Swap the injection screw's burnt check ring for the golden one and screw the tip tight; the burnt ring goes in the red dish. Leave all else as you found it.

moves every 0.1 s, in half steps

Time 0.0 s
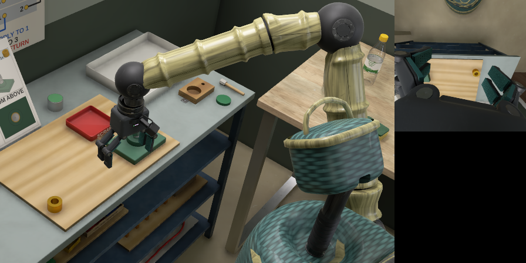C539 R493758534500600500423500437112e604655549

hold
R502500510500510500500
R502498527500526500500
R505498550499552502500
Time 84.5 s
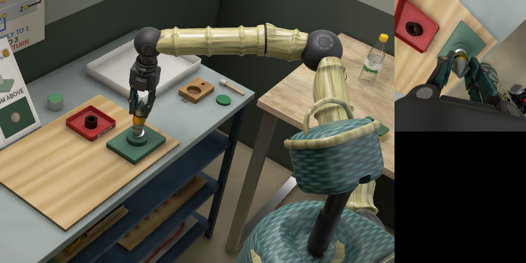C539 R499779613500600500594500467033e617701603

R498502499501608498500
R498502499501610498500e486460470
R498502499501612498500
R498502499501612498500e483458464
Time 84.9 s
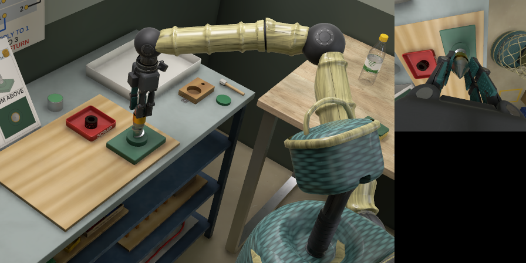C539 R499779613500600500540500408033e615693597

R498502499500612500500
R498502499500614500500e478458460
R498502499500614500500
R497502501498612499500e472458453
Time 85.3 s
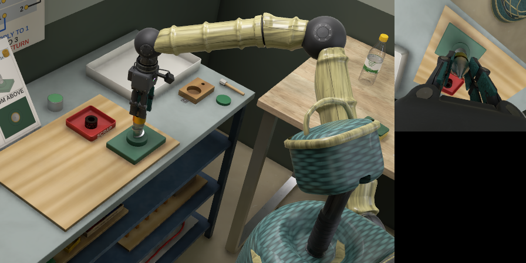C539 R499779613499600500458500409033e611683589

R497502501498616499500e469460450
R499502502500618500500
R500502500500620500500e464460441
R500502500500620500500
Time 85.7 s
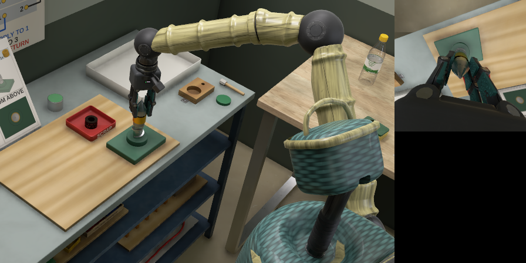C539 R499779613500600500403500474032e604674577

R500502500500618500500e455464437
R500502500500618500500
R500502500500610500500
R500502500500600500500e456482440
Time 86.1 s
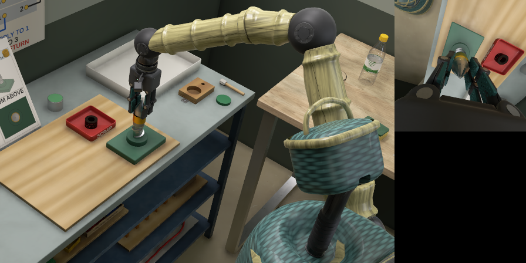C539 R499779613500600500413500549032e594667563

R500502500500586500500
R500502500500574500500
R500502500501564498500e468492463
R500502500501556498500
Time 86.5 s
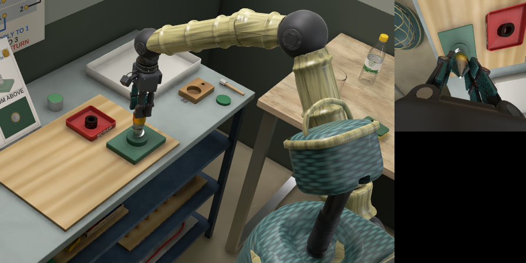C539 R499780613500600500463500593032e586665553

R500500500500548500500
R500500500500540500500
R500500500500534500500
R500500500500532500500
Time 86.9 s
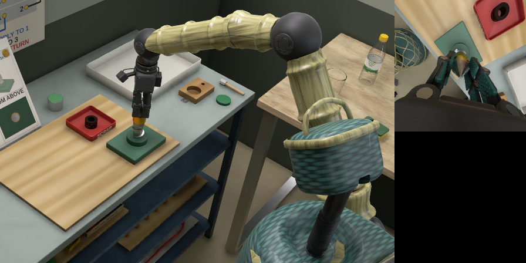C539 R499780613500600500493500600032e582664547

R500500500500532500500
R500500500500530500500
R500500500500524500500
R500500500500516500500
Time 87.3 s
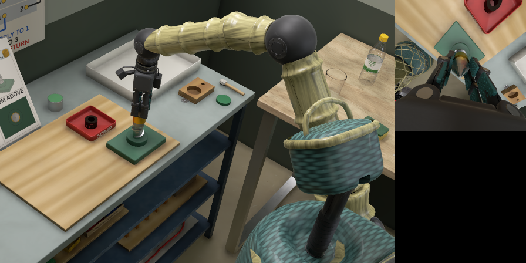C539 R499780613500600500512500599033e578664544

R500500500500514500500
R500500500500498500500
hold
hold
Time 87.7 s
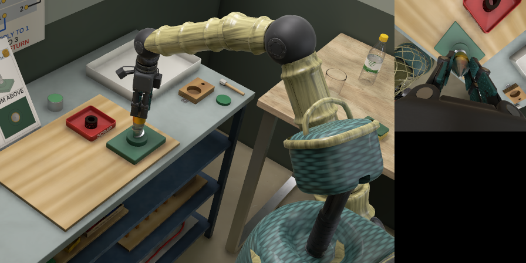C539 R499780613500600500513500599033e578664543

hold
hold
R500500500500498500523
R500496500500498500534
R500478500
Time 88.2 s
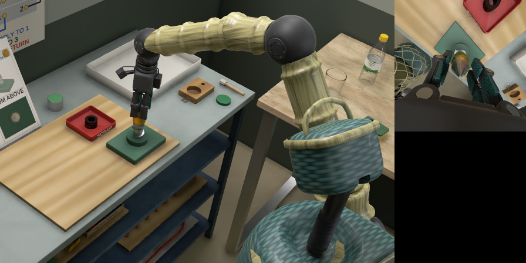C539 R499780613500600500513500599056e578664543

R501454498500498500530
R502428494
R507412488500500500531e528474475
R517404470e541462461
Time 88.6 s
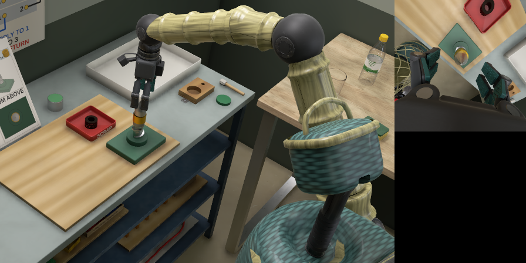C539 R499768613500600500512500599089e583660539

R528410455500500500515e547458450
R528428453e542464453
R522452464e530476465
R512476481
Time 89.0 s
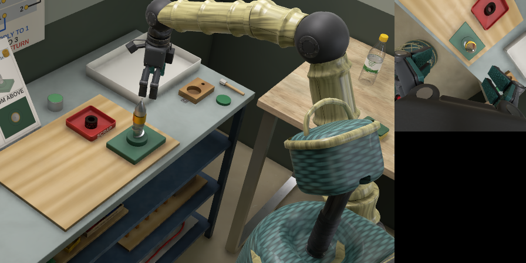C539 R504751604499600500512500599111e591652529

R506490492
hold
hold
hold
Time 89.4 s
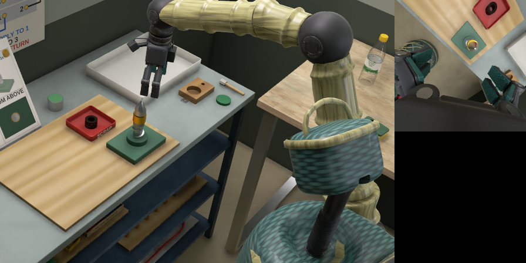C539 R506748602500600500512500599111e592651528

hold
hold
hold
hold
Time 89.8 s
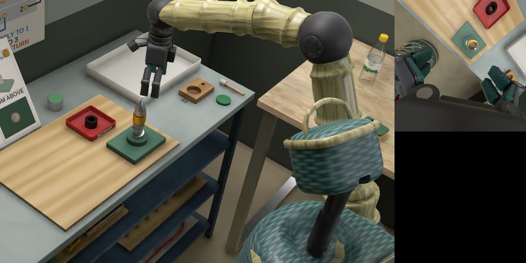C539 R506749602500600500512500599111e592651528

hold
hold
hold
hold
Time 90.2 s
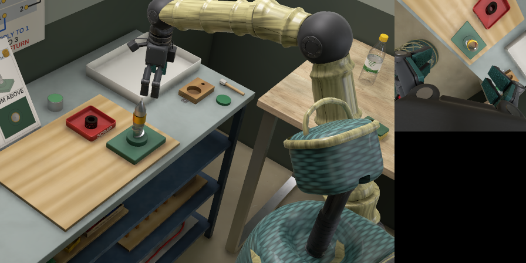C539 R506749602500600500512500599111e592651528

done
